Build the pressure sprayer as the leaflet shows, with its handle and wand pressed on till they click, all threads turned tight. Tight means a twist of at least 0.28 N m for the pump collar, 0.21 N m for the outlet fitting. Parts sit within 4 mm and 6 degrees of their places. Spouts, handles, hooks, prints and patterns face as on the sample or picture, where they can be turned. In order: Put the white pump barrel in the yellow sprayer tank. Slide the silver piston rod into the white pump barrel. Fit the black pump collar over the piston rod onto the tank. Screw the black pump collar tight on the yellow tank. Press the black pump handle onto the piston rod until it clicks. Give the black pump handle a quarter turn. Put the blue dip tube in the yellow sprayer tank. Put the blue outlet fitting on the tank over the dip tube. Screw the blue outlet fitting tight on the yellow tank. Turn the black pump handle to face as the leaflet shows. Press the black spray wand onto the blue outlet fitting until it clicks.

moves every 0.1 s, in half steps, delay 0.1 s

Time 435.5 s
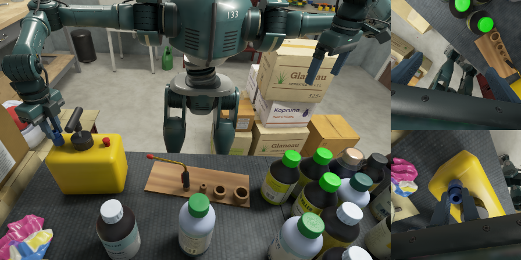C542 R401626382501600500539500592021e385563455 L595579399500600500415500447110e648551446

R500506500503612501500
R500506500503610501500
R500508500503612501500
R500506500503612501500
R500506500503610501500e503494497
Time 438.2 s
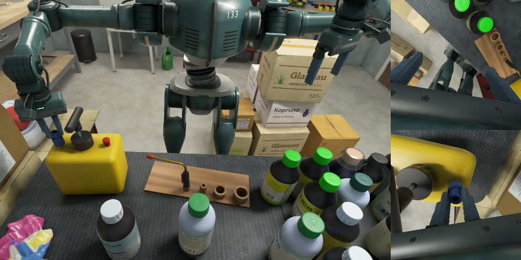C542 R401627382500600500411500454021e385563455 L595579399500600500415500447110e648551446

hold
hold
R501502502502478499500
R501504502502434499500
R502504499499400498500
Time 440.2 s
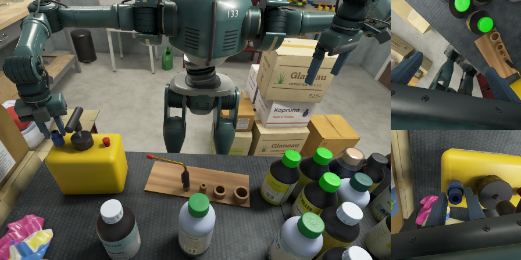C542 R401627382500600500589500546031e385564454 L595579399500600500415500447110e648551446

R499496498499390498500
R500500500499390498500
R500500500499390498500
R500500500500388500500
R500500500500390500500
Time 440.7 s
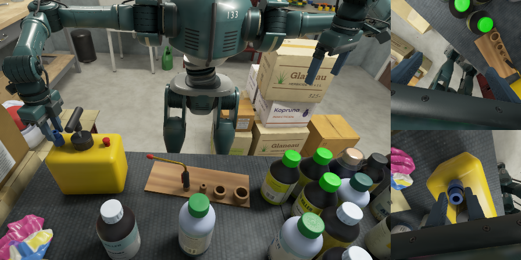C542 R401627382501600500504500600031e385564455 L595579399500600500415500447110e648551446

R500500500499390498500
R500500500499390498500e502496499
R500498500499390498500
R500498500499388498500
R500500500500388500500
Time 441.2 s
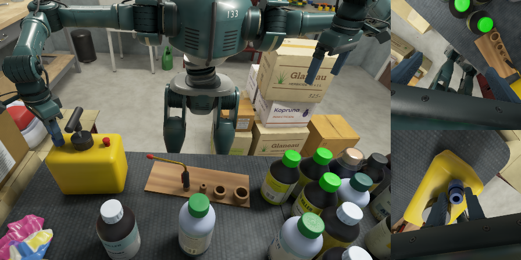C542 R401627382501600500416500554031e385563454 L595579399500600500415500447110e648550446

R500500500500410500500
R500500500500454500500
hold
hold
R500500500500500500469
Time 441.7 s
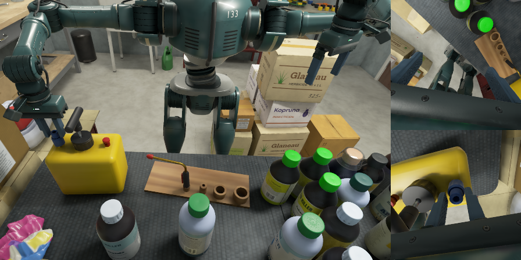C542 R401627382500600501400500494031e385564454 L595579399500600500415500447110e648550446

hold
hold
hold
R500500500500522500500
R500502500500566500500
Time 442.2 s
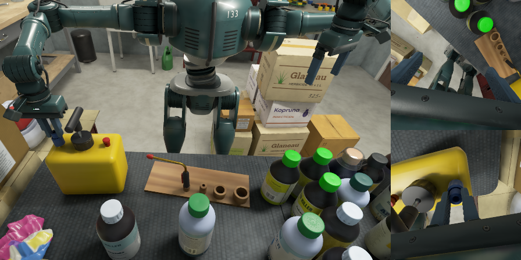C542 R401627382500600501400500494020e385564454 L595579399500600500415500447110e648550446

R500504500500598500500
R500504500501610502500e500494500 Le500502500
R501506502501610502500
R500506500501610502500
R500508500503610501500
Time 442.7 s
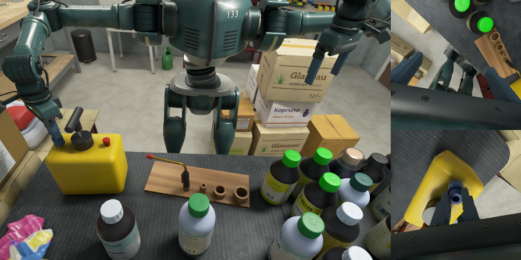C542 R401627382500600500429500571020e385563455 L595579399500600499415500447110e648551446

R502508499502610499500
R502508499503612501500
R502508499503610501500
R501508502503610501500
R501508502501610502500
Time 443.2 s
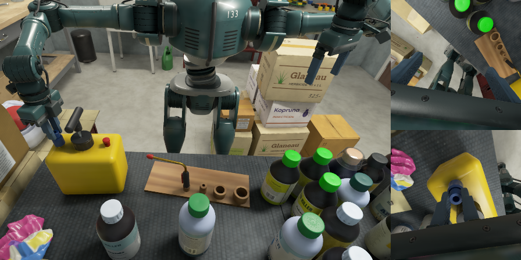C542 R401627382500600500526500597020e385564454 L595579399500600500415500447110e648550446

R502508499502610499500e502496499
R502508499502612499500e501494497
R502508499503610501500e503498497
R502508499503610501500e503500497
R500508500503612501500e501500497
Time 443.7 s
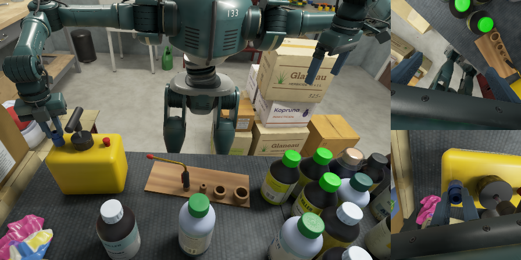C542 R401627382500600500596500527020e385563455 L595579399500600500415500447110e648550446

R500508500501612502500e500500500
R500508500501610502500e501498497
R500508500503610501500
R500508500503612501500
R500508500503612501500
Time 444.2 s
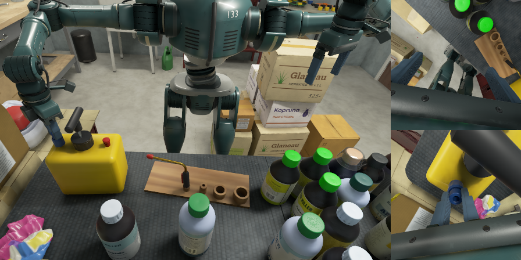C542 R401627382501600500572499430020e385563455 L595579399500600499415500447110e648550446

R500508500503610501500
R500508500503610501500
R500508500503612501500
R500508500503610501500
R500508500503612501500
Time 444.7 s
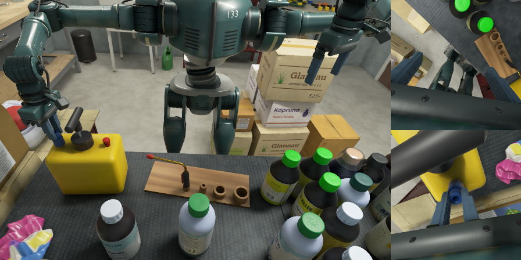C542 R401627382501600499475499403020e385564455 L595579399500600500415500447110e648550446

R500508500503612501500
R500508500503590501500
R500506500502546499500
hold
hold
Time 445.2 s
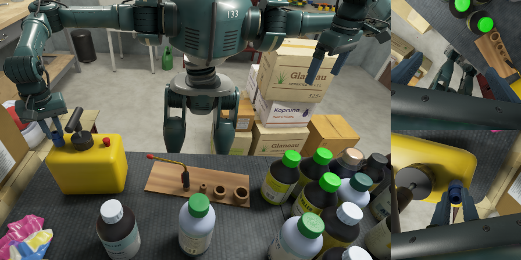C542 R401627382500600500412500453020e385564455 L595579399500600500415500447110e648550446

R500500500500500500500
hold
hold
hold
R500500500500500500511
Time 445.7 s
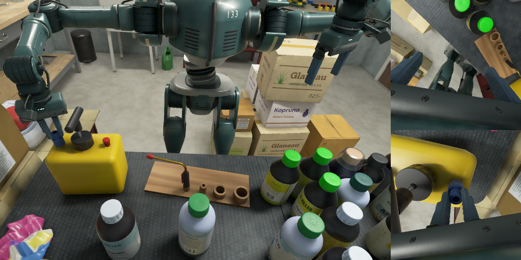C542 R401627382500600500412500453020e385564455 L595579399500600500415500447110e648551446

hold
hold
hold
R500502500500498500500
R500504500502466499500
R500506500502422499500
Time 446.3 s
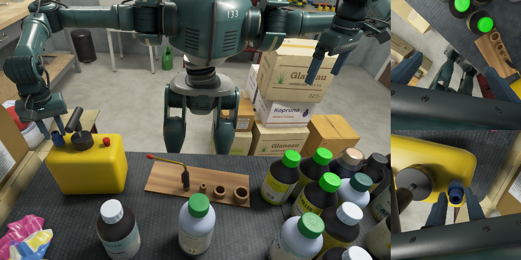C542 R401627382500600500412500453031e385564455 L595579399500600500415500447110e648550446

R500504500499398498500
R500502500499390498500
R501502502500388500500
R500500500500388500500
R500500500499388498500
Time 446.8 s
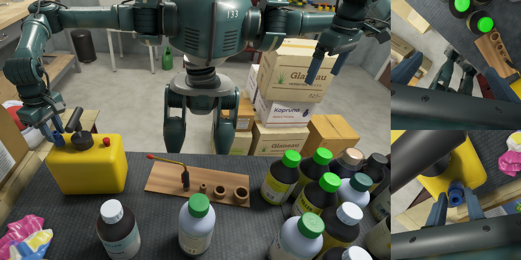C542 R401628382500600501482501402031e385565454 L595579399500600500415500447110e648550446

R500502500499390498500
R500502500499390498500
R500500500499388498500
R500500500499390498500e500494500
R500502500499390498500
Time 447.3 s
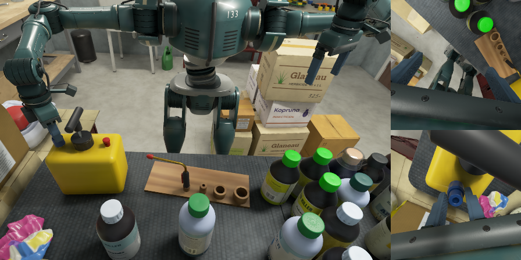C542 R401628382501600501576500435031e385565454 L595579399500600500415500447110e648550446

R500502500500422500500
R500500500500468500500
hold
R500500500498500501469
hold
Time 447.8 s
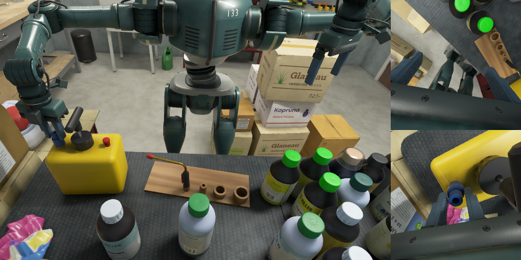C542 R401629382500600501599500485031e385564454 L595579399500600500415500447110e648550447

R500500500500500500500
hold
R500504500502502499500
R500504500502534499500
R500506500500578500500
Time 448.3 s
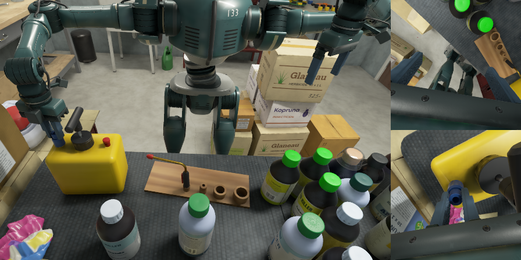C542 R401628382500600500599500485020e385564454 L595579399500600500415500447110e648550446

R500508500500604500500
R500508500501610502500
R500510500503610501500
R500512500503610501500
R500514500503586501500
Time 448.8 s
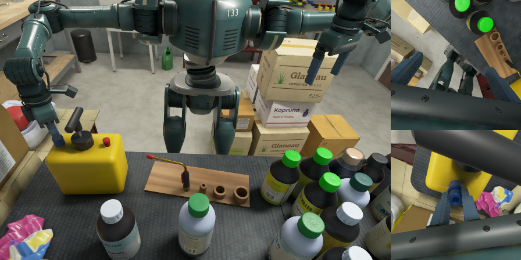C542 R401628382501600500551500414020e385565454 L595579399500600499415500447110e648550446

R500518500503554501500
R500520500503538501500
R500520500502532499500
R500518500502530499500
R500518500503530501500
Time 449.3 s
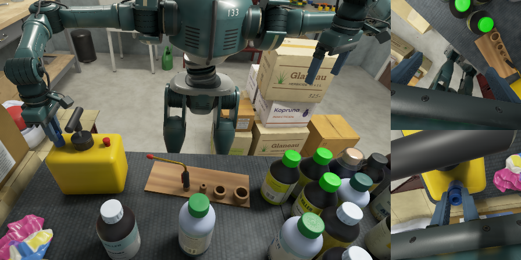C542 R401628382501600500501500400020e385565455 L595579400500600499415499447110e648550447

R499502498500500500500
hold
hold
R500502500
hold
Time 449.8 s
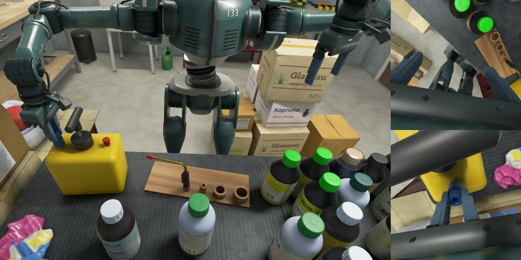C542 R401628381500600499495500400020e385565455 L595579399500600500415500447110e648550446

hold
R500508500
R500514500
R500520500501504497500
R500524500501510497500
R500526500500512500500
R498526501502512499500
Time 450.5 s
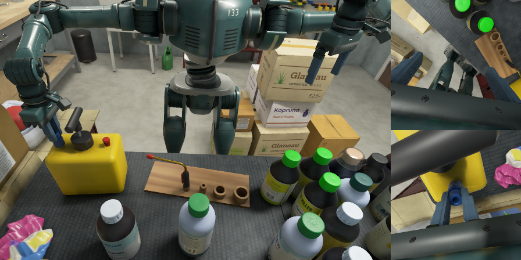C542 R401628381501600499493499400020e385565454 L595579400500600499415499447110e648550447

R498526501502510499500
R500526500502510499500
R500526500502510499500
R500526500502508499500
R500526500501508497500
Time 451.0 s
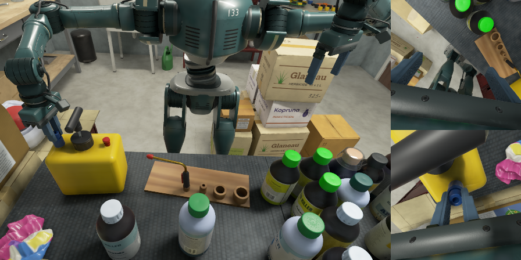C542 R401628381500600499485499401020e385565454 L595579400500600499415499447110e648550447

R500526500501508497500
hold
R500526500502506499500
R500526500502508499500
hold
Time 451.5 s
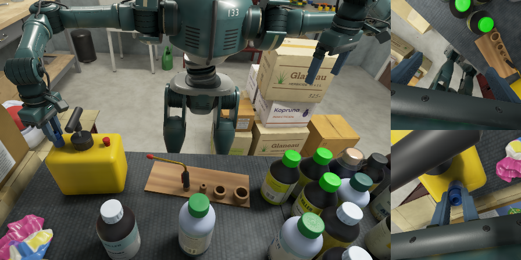C542 R401628381500600499482499402020e385565454 L595579400500600499415499447110e648550447

R500526500502506499500
R500526500502506499500
R500526500502506499500
R500526500501508497500
hold
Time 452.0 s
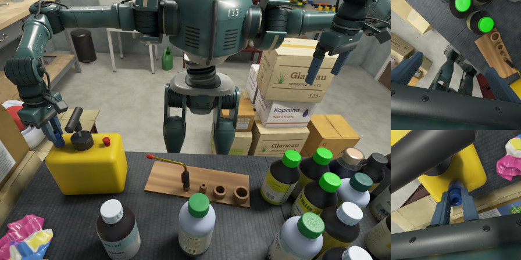C542 R401628381500600499479499402019e385565454 L595579400500600499415499447110e648550447

R500524500502506499500
R500524500502506499500
R500524500502506499500
R500524500502506499500
R500524500502506499500
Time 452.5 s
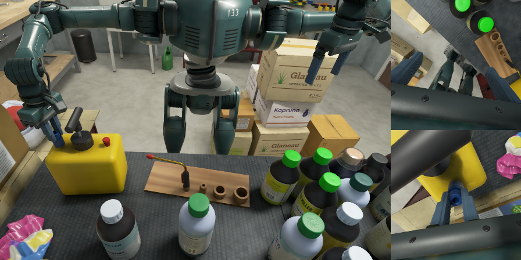C542 R401628381500600499476499403019e385565454 L595579400500600499415499447110e648550447

R500524500502506499500
hold
R500524500502506499500
hold
R500524500502506499500
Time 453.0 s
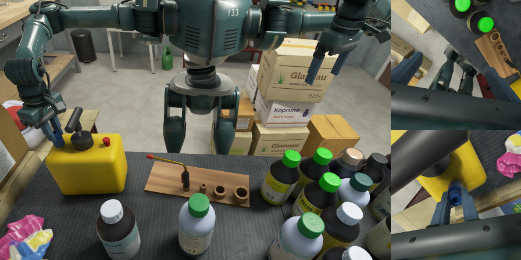C542 R401628381500600499473499404019e385565454 L595579400500600499415499447110e648550446

hold
hold
hold
hold
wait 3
R500528500502504499500
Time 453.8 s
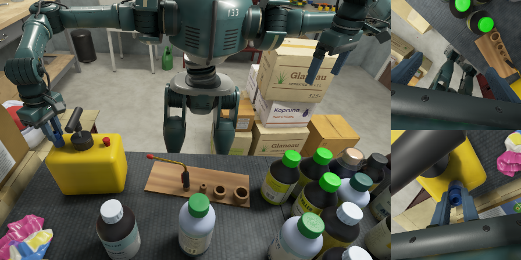C542 R401628381500600499472499404019e385565454 L595579400500600499415499447110e648550446

hold
R500530500502506499500
hold
R500530500502508499500
hold
R500530500501508497500
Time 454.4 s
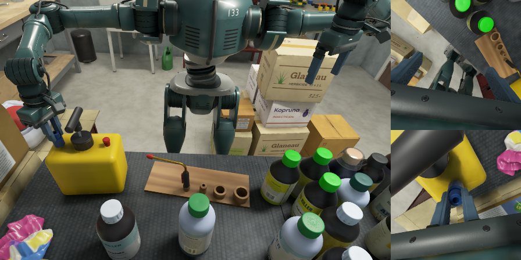C542 R401628381500600499470499405019e385565454 L595579400500600499415499447110e648550447

hold
R500530500502506499500
R500530500502506499500
R500530500502506499500
R500530500502508499500
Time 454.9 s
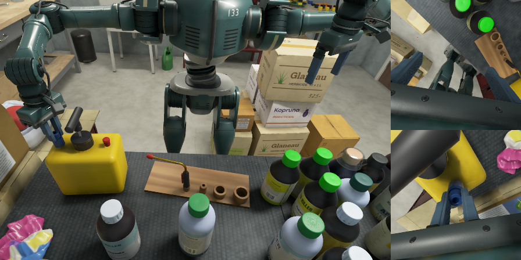C542 R401628381500600499467499406019e385565454 L595579400500600499415499447110e648550447

hold
hold
R498530501501506497500
hold
R500530500502506499500
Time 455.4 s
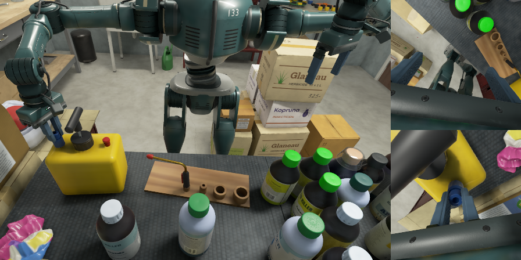C542 R401628381500600499465499406019e385565454 L595579400500600499415499447110e648550447

R500530500502508499500
hold
hold
hold
hold
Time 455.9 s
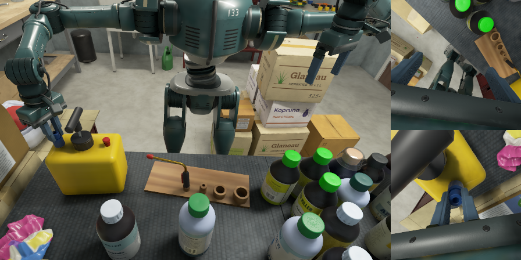C542 R401628381500600499463499407019e385565454 L595579400500600499415499447110e648550446

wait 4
R500516500
R500506500
R500502500
R500502500501502497517
hold
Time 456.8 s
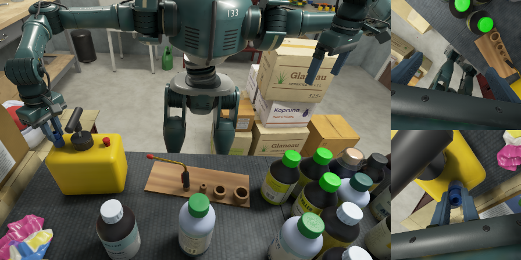C542 R401628381500600499462499407019e385565455 L595579399500600500415500447110e648550446

hold
hold
hold
hold
R500490500 L500502500
R500474500
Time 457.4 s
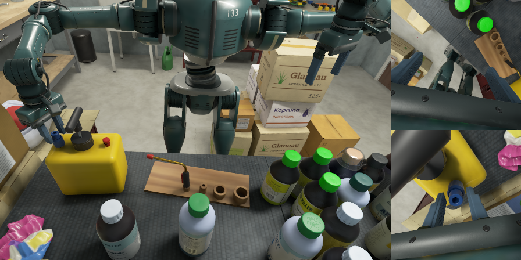C542 R401629381501600500461500408036e385565455 L595578399500600500415500447110e648550446

R500450500
R504428499500500500506
R519416500
R532416500501494502500
R532440502501468502500
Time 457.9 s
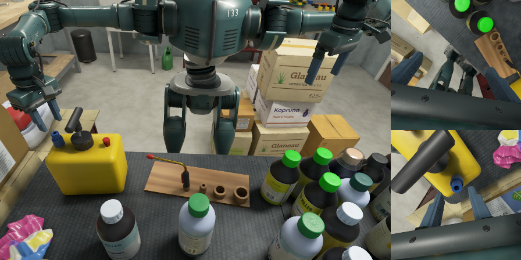C542 R403613381501600500461500408042e385564455 L595579399500600500415500447110e648550446

R528470502502440499500
R521488502502420499500
R519494500500414500500
R519496500500410500500e502492493 Le500500500
R519496500502408499500
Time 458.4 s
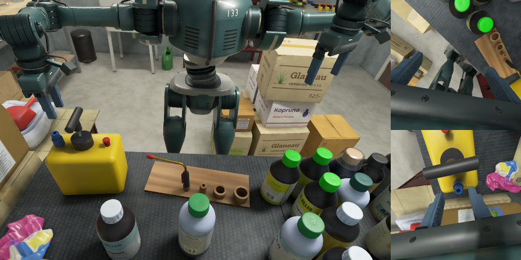C542 R410604382500600500516500401042e385563451 L595579399500600500415500447110e648550446

R519496500499410498500
R520498502499412498500
R520500502500410500500
R519500500500412500500
R517500501500418500500
